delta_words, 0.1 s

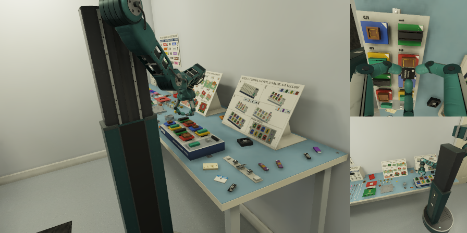R 28 401 1188, 0 100 1, 100 0 -7, 32, tips 0 -25 136, 22 12 137, -19 11 136. Base. Camera 509, -4 32 95, 99 11 0

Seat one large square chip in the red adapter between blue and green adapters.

R down 14 tipnear 1 tipright 1 close 15t500502499i497498499m501499499 B500500500
